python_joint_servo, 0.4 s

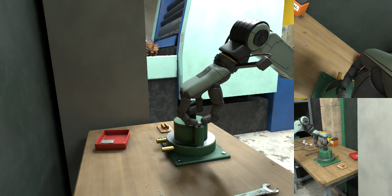R joints -20 22 91 -20 -82 22, 689 153 917, -1 -10 -99, 99 -13 0, 0, tips 23 42 128, 24 69 131, 8 54 77, -14 51 68. Torso joints 693. Camera 896 643 1110, -14 -97 -21, -99 15 -5
arm.servo_j([-0.340, 0.388, 1.593, -0.357, -1.428, 0.386])
arm.gripper.move(0.000)
arm.move_thumb(0.023, 0.042, 0.128)
arm.move_index(0.024, 0.069, 0.131)
arm.move_middle(0.008, 0.054, 0.077)
arm.move_ring(-0.014, 0.051, 0.068)
torso.move(0.693)

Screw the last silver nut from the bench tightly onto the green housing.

arm.servo_j([-0.285, 0.365, 1.625, -0.186, -1.361, 0.115])
arm.gripper.move(0.002)
arm.move_thumb(0.023, 0.041, 0.128)
arm.move_index(0.024, 0.070, 0.131)
arm.move_ring(-0.013, 0.051, 0.069)
